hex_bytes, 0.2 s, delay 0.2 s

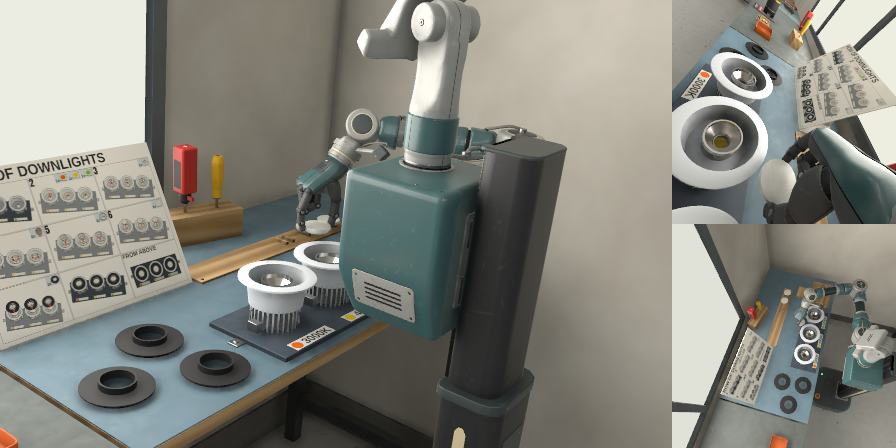R 9 540 1534, 1 100 1, -85 1 -53, 35, tips 15 12 125, 15 79 126, 6 45 63, -10 43 56, -22 42 51. Base. Camera 664, 3 33 94, 100 -9 0

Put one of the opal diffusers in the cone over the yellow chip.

9A78758148038037C2CBB800800800800800800800800800800800800800800800800800800
